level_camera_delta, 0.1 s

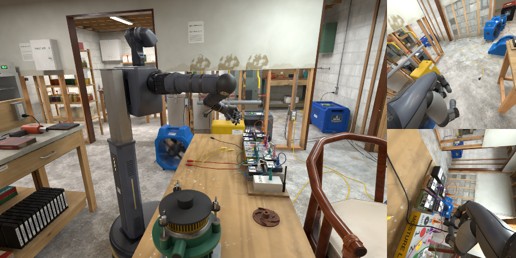R 262 353 1243, 60 64 -48, 64 -2 77, 0, tips 18 35 106, 19 56 108, 7 45 63, -10 43 56, -22 41 51. L -173 260 1852, 14 96 -23, -85 0 -53, 8, tips 18 -30 106, 18 -63 108, 6 -44 75, -10 -40 66, -21 -39 60. Base. Camera 532, -1 30 96, 100 3 0

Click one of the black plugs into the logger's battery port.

R549512482482501478499t502515493i503486491m500499500r500500500l501500500 L500500500500500500501t500500500i500500500m500500501l500500500
